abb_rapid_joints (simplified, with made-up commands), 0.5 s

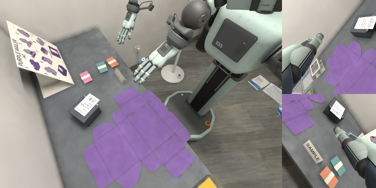R joints 149 4 -57 122 -52 -19 -37, 379 -380 1028, -21 5 -98, 95 23 -19, 25, tips 47 87 62, 22 120 81, 4 129 86, -15 122 82. L joints 147 -3 64 98 61 -16 10, 474 -45 1131, 0 0 -100, -100 0 0, 24, tips 45 -88 62, 22 -120 81, 3 -129 86, -15 -122 82. Torso joints 744. Base. Camera 689 197 1510, -27 -43 -86, -85 53 0
T_ROB_R: MoveAbsJ [149.5,4.3,-56.9,121.5,-52.1,-18.5,-37.3], v10, fine, tool0;
T_ROB_R: g_MoveTo 24.7;
T_ROB_R: Set_thumb [46.6,87.4,62.5];
T_ROB_R: Set_index [22.4,120.4,81.0];
T_ROB_R: Set_middle [4.1,129.1,85.7];
T_ROB_R: Set_ring [-14.9,121.9,81.8];
T_ROB_L: MoveAbsJ [147.0,-2.8,63.8,98.0,60.5,-16.1,10.4], v10, fine, tool0;
T_ROB_L: g_MoveTo 24.0;
T_ROB_L: Set_thumb [44.7,-88.0,62.5];
T_ROB_L: Set_index [22.4,-120.4,81.0];
T_ROB_L: Set_middle [3.1,-128.9,85.8];
T_ROB_L: Set_ring [-14.7,-122.0,81.6];
Set_torso [743.8];
Set_base [0.0,0.0,0.0];

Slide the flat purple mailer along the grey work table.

T_ROB_R: MoveAbsJ [139.2,17.3,-27.7,121.9,-30.6,-4.4,-47.9], v300, fine, tool0;
T_ROB_R: g_MoveTo 24.5;
T_ROB_R: Set_thumb [45.1,88.1,62.4];
T_ROB_R: Set_index [22.2,120.2,81.3];
T_ROB_R: Set_middle [4.1,129.0,85.8];
T_ROB_R: Set_ring [-14.9,121.9,81.7];
T_ROB_L: MoveAbsJ [147.0,-2.8,63.8,98.1,60.6,-16.1,10.4], v10, fine, tool0;
T_ROB_L: g_MoveTo 25.0;
T_ROB_L: Set_thumb [47.0,-87.0,62.5];
T_ROB_L: Set_index [22.2,-120.2,81.3];
T_ROB_L: Set_middle [3.2,-128.9,85.8];
T_ROB_L: Set_ring [-14.9,-121.3,82.1];
Set_base [0.2,0.0,0.0];
